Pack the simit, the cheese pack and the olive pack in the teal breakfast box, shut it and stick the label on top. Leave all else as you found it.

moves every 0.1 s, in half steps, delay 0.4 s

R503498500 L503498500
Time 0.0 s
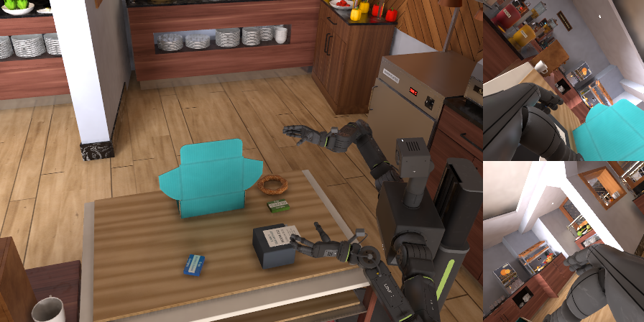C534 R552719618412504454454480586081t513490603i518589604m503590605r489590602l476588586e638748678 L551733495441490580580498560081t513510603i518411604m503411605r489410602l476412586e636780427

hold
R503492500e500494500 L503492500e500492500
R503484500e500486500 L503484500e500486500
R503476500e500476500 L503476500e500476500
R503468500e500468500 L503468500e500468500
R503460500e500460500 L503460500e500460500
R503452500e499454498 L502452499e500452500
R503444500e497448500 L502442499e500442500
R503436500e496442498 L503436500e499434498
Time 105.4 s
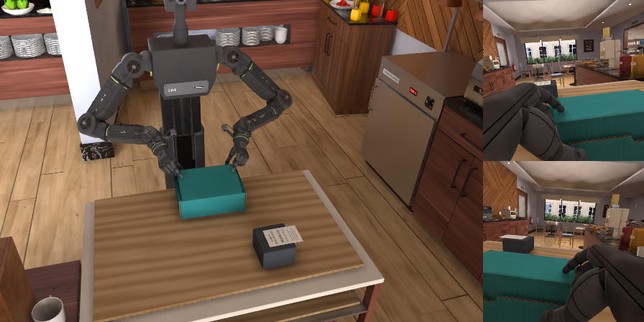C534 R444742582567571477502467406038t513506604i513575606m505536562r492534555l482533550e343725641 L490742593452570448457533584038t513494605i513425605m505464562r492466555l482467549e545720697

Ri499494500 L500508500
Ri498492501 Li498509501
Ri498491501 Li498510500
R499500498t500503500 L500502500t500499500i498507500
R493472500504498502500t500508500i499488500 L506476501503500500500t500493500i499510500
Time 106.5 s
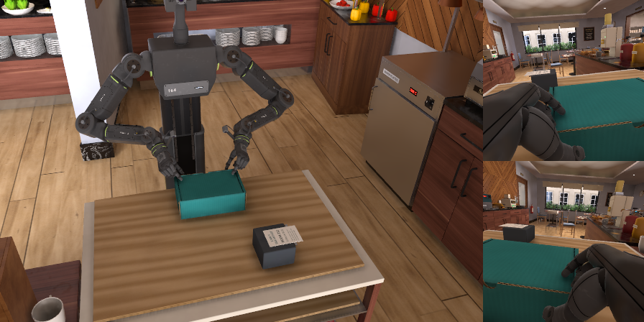C534 R442743583565574483503475403027t513512604i512567605m506536562r492534555l482533550e342722639 L491744594452574453457527586029t513489605i513432605m505464562r492466555l482468550e547718696

R484484519514492505500t500502499i501496499 L596522408464480445500t501490498i501509498m500500499
Rt501513497i502487496m500500498r500500498l501500498 L588520394464480445500t500498500i500501500m500500501l500500501
R498496504t499500500i500499500m499500500r500500501l501500500 L583520390462480443500t500492499i500507499m500501500l501500500e415568434
Rt500506499i500494499m500500499r500500499l501500499 L578520391465480444500t499504501i499495501m500500501l500501501e405560421
Rt499495502i498507502m500500501r500500501l500500501 L572522396468480447500e409542409
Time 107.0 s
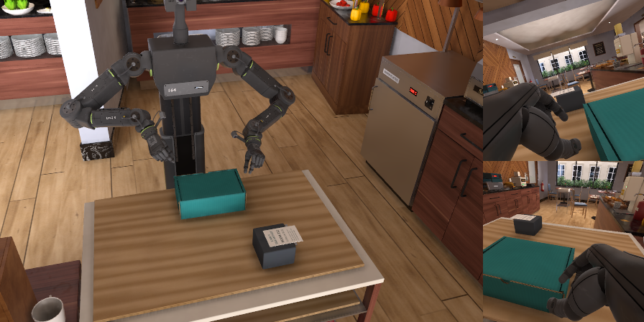C534 R434730591560580504513495401013t513521604i513557605m506536562r492534555l482533550e332706633 L510741585477573436460553575018t513482605i513441605m505463562r492466555l482467549e547718697

Ri499505501 L558522414475484456500e430520410
L541518434480488467500
L523510460487494480500
hold
hold
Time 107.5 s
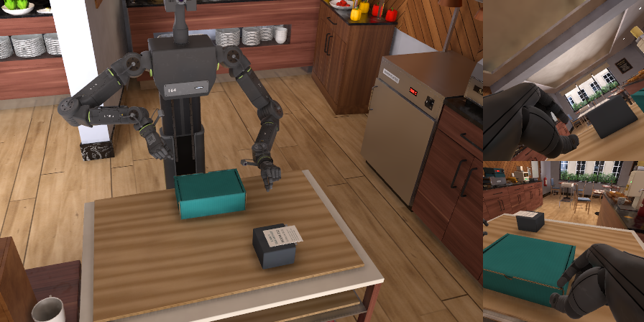C534 R433729592560580508515498401004t513527603i513550604m505536561r492534555l482533549e331704633 L529744562512557419477581553012t513478604i513443605m506463562r492466555l482467550e532729684

hold
hold
hold
hold
hold
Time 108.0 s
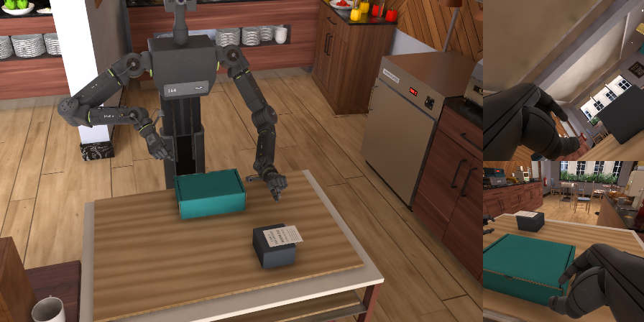C534 R433729592560580508515498401010t512523605i513556605m505536562r492534555l482533550e331704633 L535746553524546415487589545015t512479605i513441605m506463563r492466555l482468550e527729674

R501500502
hold
R500500500
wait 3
B501500499
B508500499
B520500500
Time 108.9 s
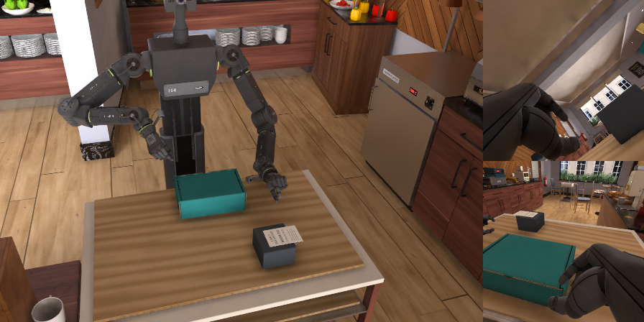C534 R433729592560580508515498401011t512523605i513556605m505536562r492534555l482533550e331704633 L535746553524546415487589545015t512479605i513441605m506463563r492466555l482468550e527729674

B532499500
B540498500
B543498500
B541498500
R499496508 B533498499
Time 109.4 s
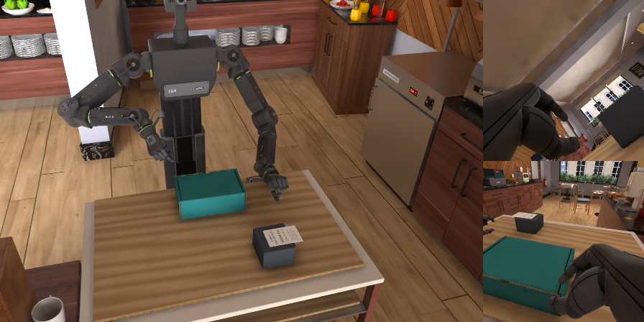C534 R434728587560580507515497401011t512523605i513556605m505536562r492534555l482533550e332704629 L536745549524546414487589544015t512479605i513441605m506463563r492466555l482468550e528729669

B520499500
B507500500
hold
hold
hold
